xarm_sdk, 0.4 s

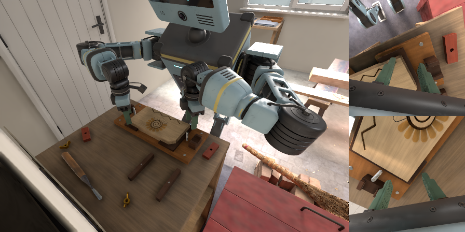R 434 -149 69, -2 3 -100, 69 72 0, 63. L 325 95 76, 1 -1 -100, 61 79 0, 47. Base. Camera 776 333 532, -62 -44 -64, -57 82 -2
right.set_servo_cartesian([433.9, -148.9, 68.8, 179.8, -2.0, 136.4])
right.set_gripper_position(484)
left.set_servo_cartesian([325.1, 94.9, 75.9, -179.9, 0.6, 142.5])
left.set_gripper_position(367)
base.move(0.0, 0.0, 0.0)

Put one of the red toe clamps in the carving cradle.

right.set_servo_cartesian([433.8, -148.4, 93.3, 179.8, -2.0, 136.4])
right.set_gripper_position(445)
left.set_servo_cartesian([351.8, 178.9, 78.3, -180.1, 0.0, 165.9])
left.set_gripper_position(305)
